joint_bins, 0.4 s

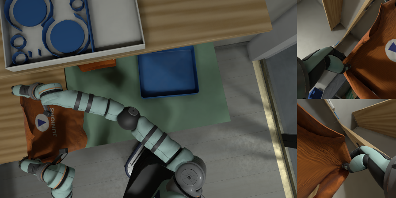R joints 80 23 -25 44 62 -54 7, 757 -105 449, 48 11 -87, 77 43 48, 0, tips 12 38 103, 19 42 105, 7 46 106. L joints 65 11 -29 98 45 -152 115, 561 88 449, 43 22 -88, -78 -40 -48, 0, tips 12 -39 102, 19 -46 105, 4 -46 104. Torso joints 361. Base. Camera 276 -293 1244, 6 -9 -99, -82 -58 0

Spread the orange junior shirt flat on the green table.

121 134 129 145 128 121 137 0 128 128 128 128 128 128 128 128 128 127 120 130 132 126 118 130 0 128 128 128 128 128 128 128 128 128 128 151 151 128
